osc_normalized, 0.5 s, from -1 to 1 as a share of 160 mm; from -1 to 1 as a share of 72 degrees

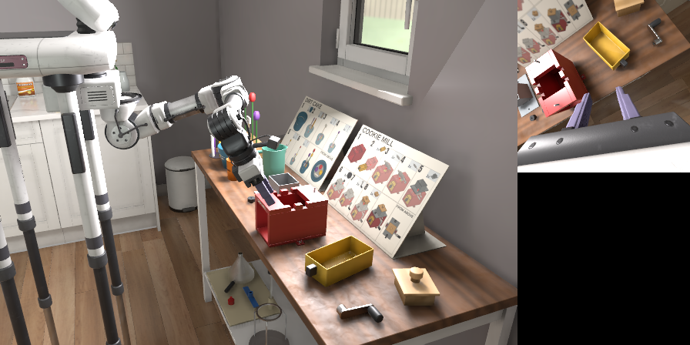R 598 -447 224, 48 -2 -88, -20 -98 -9, 44. Base. Camera 324 -1435 716, 22 89 -39, 97 -25 -1

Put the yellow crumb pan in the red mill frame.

[0.390, -0.320, -0.416, -0.032, -0.109, 0.266, 0.19, 0.000, 0.000, 0.000]
